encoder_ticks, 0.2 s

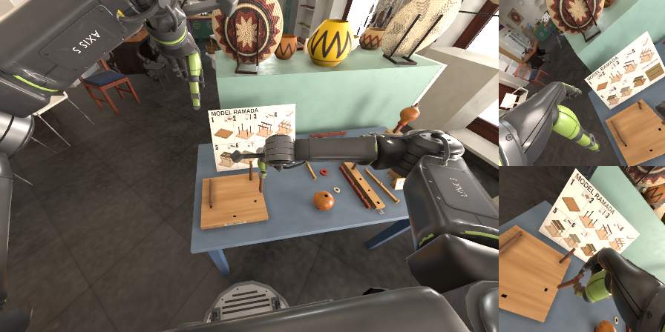R joints 83 39 -92 118 -135 83 -96, 478 -111 965, -1 -1 -100, 100 -4 -1, 9, tips 15 31 124, 15 64 125, 7 45 62, -10 42 56, -22 42 51. L joints 106 22 -71 88 -110 100 -118, 533 58 1235, 0 0 -100, -100 0 0, 96, tips 15 12 123, 21 -106 124, 4 -106 125, -13 -107 122, -28 -104 102. Torso joints 454. Base. Head -8 48. Camera 103 -11 1422, 66 -9 -74, -14 -99 0
2990,2492,1004,3390,516,2993,961,9,15,31,124,15,64,125,7,45,62,-10,42,56,-22,42,51,3258,2294,1242,3051,798,3186,700,96,15,12,123,21,-106,124,4,-106,125,-13,-107,122,-28,-104,102,454,0,0,2048,1957,2591

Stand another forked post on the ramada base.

2978,2471,995,3381,500,2975,953,0,17,47,119,18,49,120,7,44,63,-10,42,56,-22,42,51,3258,2294,1242,3051,798,3186,700,96,15,12,123,21,-106,124,4,-106,125,-13,-107,122,-28,-104,102,454,0,0,2048,1957,2591
